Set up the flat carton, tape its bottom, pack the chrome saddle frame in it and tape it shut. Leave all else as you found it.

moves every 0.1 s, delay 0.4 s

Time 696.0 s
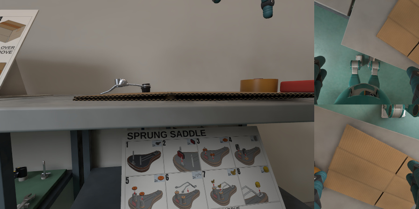C506 R545456331499600500412499452126t500425646i512574647m488574647e605434305 L459443307501600501588499548126t500575645i512426647m488426647e410420261

hold
R500498500 L500498500
R500494500e500493498 L500494499e501495499
R501488499e501487497 L501488499e501489498
R501483499e501480495 L501483499e502483497
R500479499e500476494 L500479499e503480496
R500475500e499473493 L500475500e505478496
R500474500501500500500e499472492 L500474500501500500500e506477496
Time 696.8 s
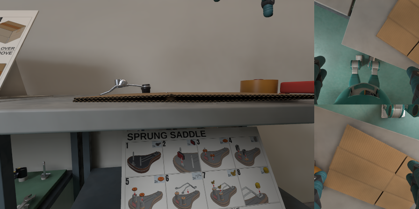C506 R545455331499600500412499452126t500425646i512574647m488574647e605434304 L459443307501600501588499548126t500575645i512426647m488426647e411421261

R500479500e500476494 L500478500e504479497
R500481500e500478495 L500481500e503480497
R500480500e500477495 L500480500e504480497
R500480500e500477495 L500480500e504480498
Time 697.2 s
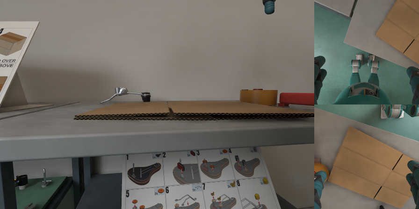C506 R545453331499600500412499452126t500425646i512574647m488574647e604432302 L459441306501600501588499548126t500575645i512426647m488426647e412420259

R500480500e500477495 L501480500e504479497
R500480500e500477495 L500480500e503479497
R500479500e500476495 L500479500e503479497
R500478500e500475494 L500478500e504478497
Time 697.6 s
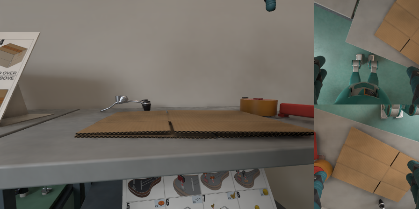C506 R546453330499600501412499452126t500425646i512574647m488574647e604430298 L459440306501600501588499548126t500575645i512426647m488426647e414419257

R500480500e501476494 L500480499e503479497
R500481499e501476494 L500480499e502480497
R500478500e500474493 L500478500e504478497
R500479500e500474493 L500479500e504478497
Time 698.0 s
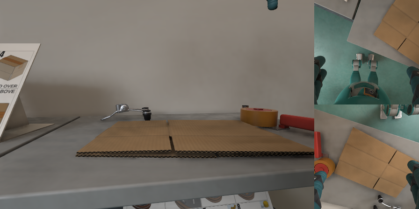C506 R546452329499600501412499452126t500425646i512574647m488574647e604428296 L460439305501600501588499548126t500575645i512426647m488426647e416419255

R500480500e501474493 L500480500500500501500e503480497
R501479500e500472492 L500479500e504478497
R500478500e500470491 L500478500e505478496
R500482500e499471491 L500482501e503481497
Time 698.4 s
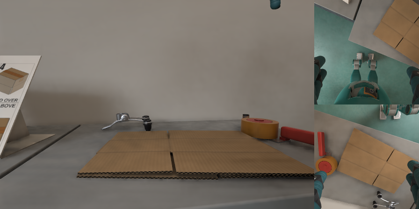C506 R547452328499600501412499452126t500425646i512574647m488574647e605427292 L460439304501600501588499548126t500575645i512426647m488426647e418419253

R500488501e500472491 L500488501e501483497
R499495502499500500500e499482496 L499496502499500499500e500491498
R499500502 L499501503
hold
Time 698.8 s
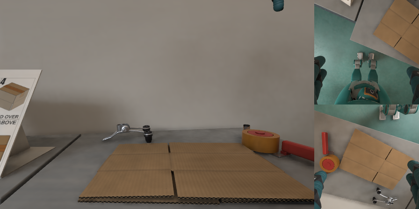C506 R547454327499600501412499452126t500425646i512574647m488574647e605425287 L461441302500600501588499548126t500575645i512426647m488426647e421421250

hold
hold
hold
hold
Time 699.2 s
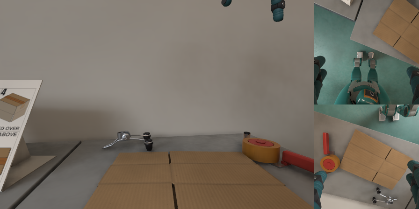C506 R547459327499600499412499453126t500425646i512574647m488574647e605423285 L461447303501600500588499548126t500575645i512426647m488426647e421423249

B503495497
B508487492
B513479488
B516473484
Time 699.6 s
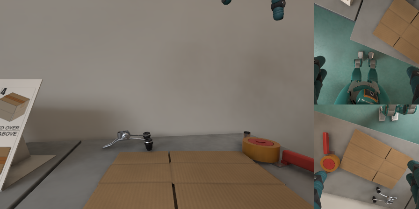C506 R547459327499600500412499453126t500425646i512574647m488574647e605424285 L461446303501600501588499548126t500575645i512426647m488426647e422423249

B518470482
B518469482
B517472484
B514477487
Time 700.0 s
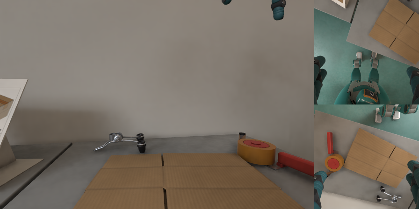C506 R547458327499600500412499453126t500425646i512574647m488574647e604424284 L461446303501600501588499548126t500575645i512426647m488426647e421423247

B510485491
B504493495
hold
hold
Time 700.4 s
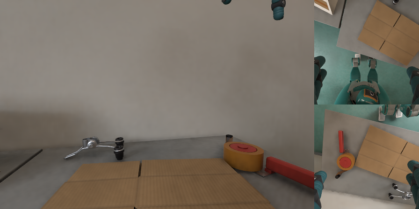C506 R547459327499600500412499452126t500425646i512574647m488574647e605424285 L461446303501600500588499548126t500575645i512426647m488426647e421423249

hold
hold
hold
hold
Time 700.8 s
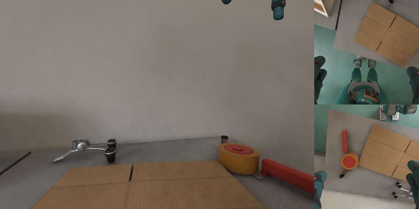C506 R547458327499600500412499452126t500425646i512574647m488574647e605424285 L461446303501600500588499548126t500575645i512426647m488426647e422423249

hold
Lt500501500i500499500m500499500
Lt500507496i500493497m500493497
Lt500516490i500483491m500483491
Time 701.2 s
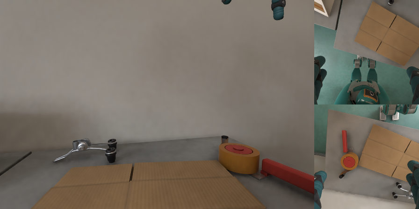C506 R547459327499600500412499453126t500425646i512574647m488574647e605423285 L461446303501600501588499548126t500575645i512426647m488426647e422423249

R500500500 L500500500t500522483i500476485m500476485
Lt500520484i500478485m500478485
hold
hold
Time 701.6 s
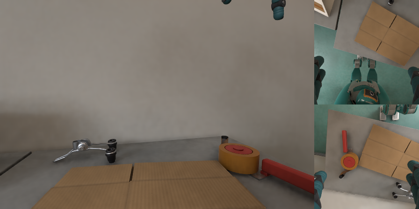C506 R547459327499600500412499453126t500425646i512574647m488574647e605423285 L461446303501600501588499548126t500579644i512422645m488422645e422423249

Lt500502498i500498498m500498498
hold
Rt500499499i500501499m500501499
Rt500493496i500508496m500508496
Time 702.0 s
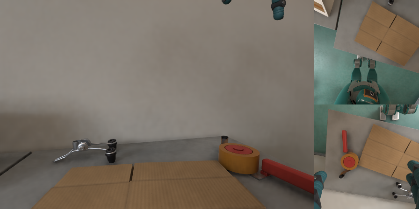C506 R547459327499600500412499452126t500425646i512574647m488574647e605424285 L461446303501600501588499548126t500601627i512399630m488399630e422423249

Rt500483490i500518491m500518491
Rt500477484i500524485m500524485
Rt500480484i500521485m500521485
hold
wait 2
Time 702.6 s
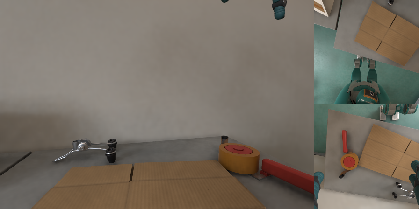C506 R547459327499600500412499453126t500418642i512581643m488581643e605424285 L461446303501600501588499548126t500602626i512398629m488398629e422423249

hold
L500501500
L499505502500501498500
L496513507499504496500
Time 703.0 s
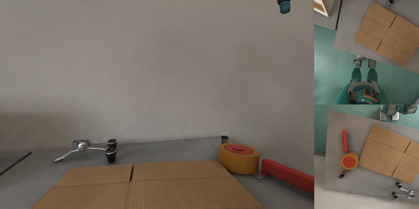C506 R547459327499600500412499453126t500399626i512601630m488601630e605424285 L461446303501600501588499548126t500602626i512398629m488398629e422423249

L493524512499507492500
L492535516499509489500e480524505
L490545518499511486500e476529504
L488552518500512483500e472533502
L487558517502512482500e469541500
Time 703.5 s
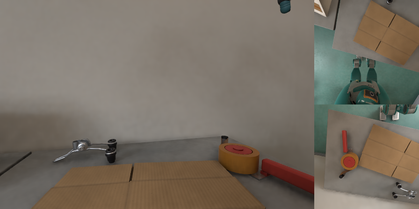C506 R547459327499600500412499452126t500398626i512601630m488601630e605424285 L460449304504600500589497545126t500602626i512398629m488398629e420425249

L487560515504510481500e469543497
L487563511505509481500e469546493
L488560507506508482500e472543489
L489558504506506484500e476542488
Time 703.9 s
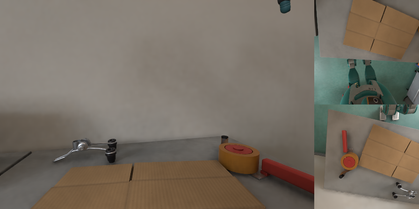C506 R547458327499600500412499453126t500398626i512601630m488601630e605424285 L457467311524597497593478531126t500602626i512397629m488397629e410437251

L489550501507504487500e479536486
L491542499506502490500e483530486
L493534498505501492500e488523488
L495523498504500494500
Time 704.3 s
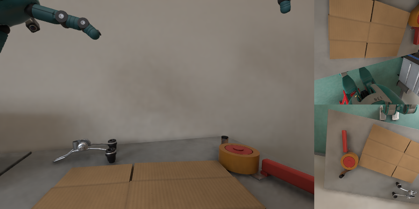C506 R547459327499600500412499453126t500398626i512601630m488601630e605424285 L452490316546589498588455517126t500602626i512397629m488397629e397456249

L497512499
hold
hold
hold
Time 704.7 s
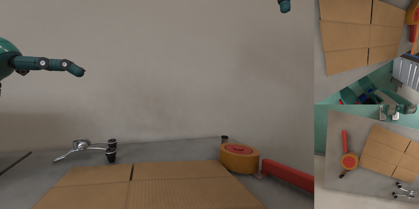C506 R547458327499600500412499453126t500398626i512601630m488601630e605424285 L448512317562578503578438507126t500602626i512397629m488397629e390470243

hold
hold
R500501501
R500504503501501501500
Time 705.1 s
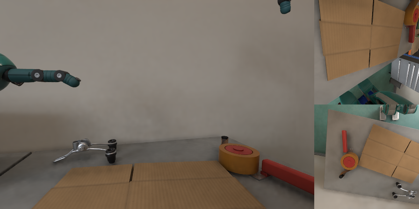C506 R547459327499600500412499452126t500398626i512601630m488601630e605424285 L447516317564577505576436506126t500602626i512397629m488397629e389472241

R499508505502501501500
R498512507503501502500
R498515509503501503500e504505500
R497518511504502503500e505505500
R496521513505502504500e506507502
R495525514505501505500e508508502
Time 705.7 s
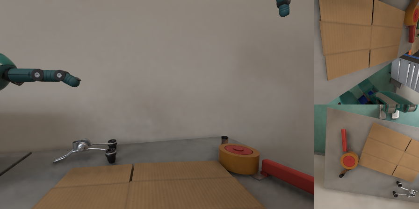C506 R547461328498600501412499453126t500398626i512601630m488601630e606424285 L447516317564577505576436506126t500602626i512397629m488397629e389472242

R494529514505501506500e508511503
R491531513506500507500e510513503
R489533512507500508500e510514504
R486535510507499509500e510515504
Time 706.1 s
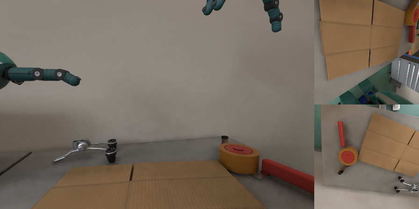C506 R546468333493600507411497455126t500398626i512601630m488601630e608427286 L447515317564577505576436506126t500602626i512397629m488397629e389472242

R483537508506498510500e510516505
R481537508507497511500e509518507
R481535510509497511500e509518506
R481534513511497512500e508519507
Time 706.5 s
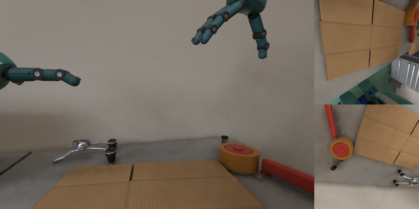C506 R542481339484597516411492456126t500398626i512601630m488601630e612431287 L447515317564577505576436506126t500602626i512397629m488397629e389472242

R482531517513496512500e507518507
R483527519515495512500
R484525516515494512500
R484521511515492512500
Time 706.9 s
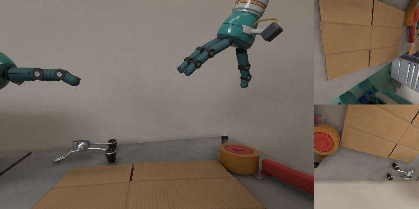C506 R534497344469592525414484451126t500398626i512601630m488601630e615438289 L447515317564577505576436506126t500602626i512397629m488397629e389472242

R483515505515489511500
R483508499516485510500
R483499496519481508500
R484490494523478504500
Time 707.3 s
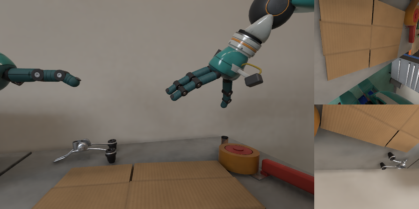C506 R526509351451578540421480442126t500398626i512601630m488601630e618447293 L447516317564577505576436506126t500602626i512397629m488397629e389472242

R485482493526476501500
R487478492529475498500
R491479490530475496500
R494482486529475495500
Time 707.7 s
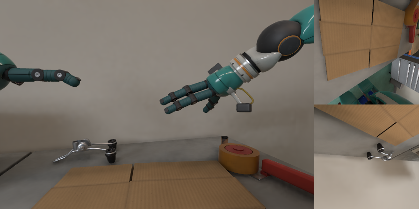C506 R519513352434561544435485425126t500398626i512601630m488601630e619450293 L447516317564577505576436506126t500602626i512397629m488397629e389472242

R497486483528474493500e501492493
R500492480526474492500e502493492
R504497479524475491500e502494492
R508502479522476490500e503494491
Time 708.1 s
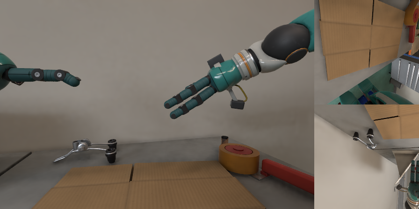C506 R513505349419545539467519408126t500398626i512601630m488601630e619447292 L447516317564577505576436506126t500602626i512397629m488397629e389472242

R512506479521477489500e503494491
R516510480519478488500e504496491
R518511483517479488500e504496491
R520514485515480488500e503498492
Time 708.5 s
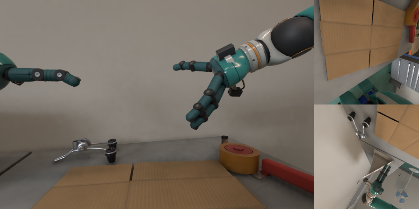C506 R512500339412542521510561422126t500398626i512601630m488601630e620444288 L447516317564577505576436506126t500602626i512397629m488397629e389472242

R522515487514482488500e503498492
R523514490512484488500e504498491
R523513491511485488500e504499492
R523514494509487488500e503500494
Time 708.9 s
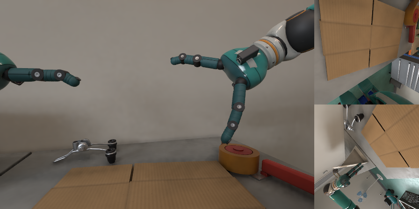C506 R518504330415553507544576451126t500398626i512601630m488601630e621442284 L447516317564577505576436506126t500602626i512397629m488397629e389472242

R522512496508489489500e503499494
R520511496507491491500e503501494
R518509497506492492500e503500494
R515507498504493493500e502500497
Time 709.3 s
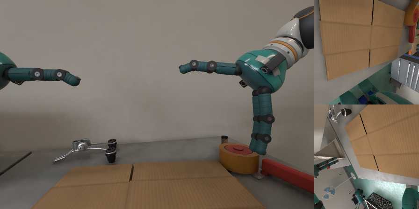C506 R528510325426567498566572480126t500398626i512601630m488601630e623441281 L447516317564577505576436506126t500602626i512397629m488397629e389472242

R513506499503494494500e501500498
R509504500503496495500e501501498
R506503500502498497500
hold
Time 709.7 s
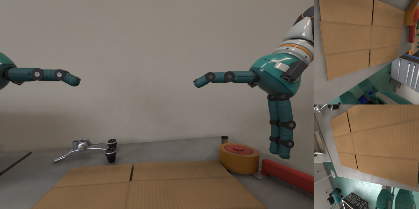C506 R537515324436577496577563498126t500398626i512601630m488601630e624441278 L447516317564577505576436506126t500602626i512397629m488397629e389472242

hold
R500500500
hold
hold
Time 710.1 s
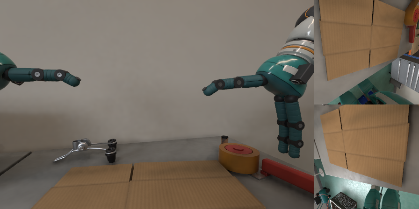C506 R542517324442582496581558506126t500398626i512601630m488601630e625441277 L447515317564577505576436506126t500602626i512397629m488397629e389472242

R502508501500500498500t500508507i500491505m500491505 L499508500t500492507i500509505m500509505
R504515501500500497500t500512510i500487508m500487508 L499515500t500488510i500514508m500514508
R504518502500500497500t500512510i500487508m500487508 L498519500t500488510
R504517503501500497500t500512509i500488508m500488508 L498518500t500488509i500511507m500511507
R504518502501500496500t500511508i500488508m500488508 L498518500t500489508i500512508m500512508
R503517502500500496500t500512507i500489507m500489507 L499517500t500489507i500511507m500511507
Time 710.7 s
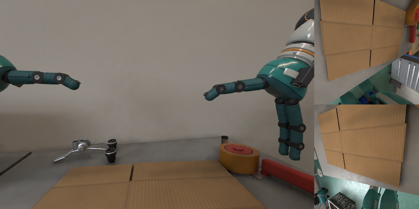C506 R543520324444583496583556506126t500402629i512596632m488596632e624441278 L447518317564577505576436506126t500598629i512402632m488402632e389473242

R504517502500500497500t500511506i500489506m500489506 L498518500t500489506i500511507m500511507
R504517502500500497500t500510504i500489504m500489504 L498518501t500490504i500510505m500510505
R504518501500500496500t500507502i500489502m500489502 L498517501t500492502i500510503m500510503
R504518502501500496500t500506501i500487501m500487501 L498518500500499500500t500494501i500511501m500511501
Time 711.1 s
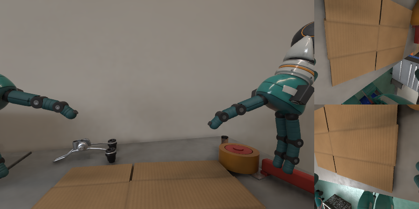C506 R544528325448585496585552506126t500417641i512581642m488581642e624443281 L446525317564577505576436506126t500584640i512417641m488417641e389477241

R504517502501500497500t500504500i500489500m500489500 L498517500i500512500m500512500
R504517502500500497500t500507500i500490500m500490500 L498517500t500496500i500511500m500511500
R504518502500500496500t500510500i500490500m500490500 L498518500t500490500i500509500m500509500
R504516502500500496500t500510500i500490500m500490500 L498517500t500490500i500505500m500505500
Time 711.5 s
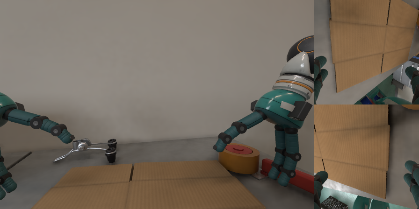C506 R546535325453588496588548506122t500428646i512568647m488568647e623445285 L445533317564577505576436506125t500572645i512430647m488430647e389481242

R502510501t500509500i500489500m500489500 L499510500t500491500i500503500m500503500e501502500
Rt500508500i500490500m500490500 L500503500t500500501i500503500m500503500e500498500
Rt500508500i500489500m500489500 Lt500489502i500513501m500513501
Rt500509500i500489500m500489500 Lt500498499i500501500m500501500
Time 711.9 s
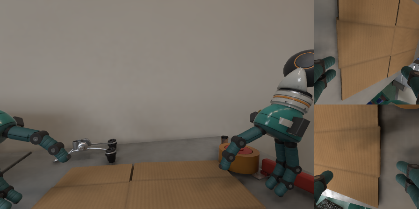C506 R548543326457590496590543506099t500438646i512554647m488554647e622449289 L444541317564577505576436506104t500564646i512443647m488443647e389485241

Rt500509500i500489500m500489500 Lt500496499i500502500m500502500
Rt500509500i500488500m500488500 Lt500502498i500494499m500494499
Rt500509500i500495500m500495500
Rt500509499i500494499m500494499
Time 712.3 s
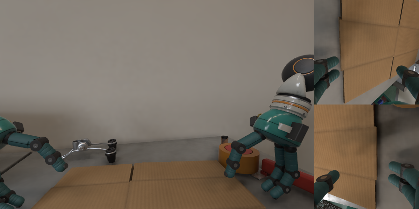C506 R548545327458591496591542506077t500448646i512542647m488542647e622450290 L444543317564577505576436507088t500555647i512450647m488450647e390486241

Rt500511499 Lt500501500
Rt500505500i500498500m500498500
Rt500510498i500491498m500491498
Rt500504500i500499500m500499500
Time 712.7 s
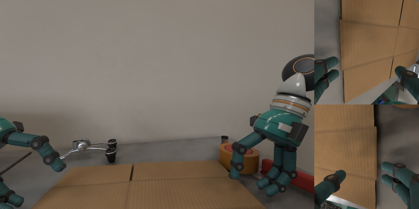C506 R548545327458591496591542506055t500459646i512531647m488531647e622450290 L444543317564577505576436506092t500555645i512446647m488446647e390486241

R500501500t500503500i500498500m500498500 L500501500
R499507501t500501501i500504501m500504501 L502506501
R498513502 L505512502
R496513502 L507512502
